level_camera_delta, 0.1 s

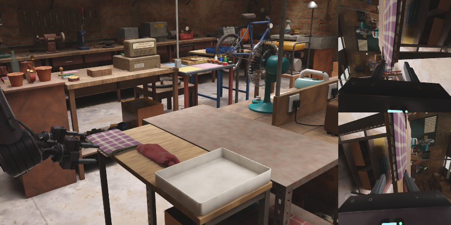R -304 512 1115, 77 31 56, 25 -95 18, 48. L -394 511 1240, 77 31 56, -24 95 -19, 49. Base. Camera 526, -1 30 95, 100 3 0

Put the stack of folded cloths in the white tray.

R511500508 L510500507
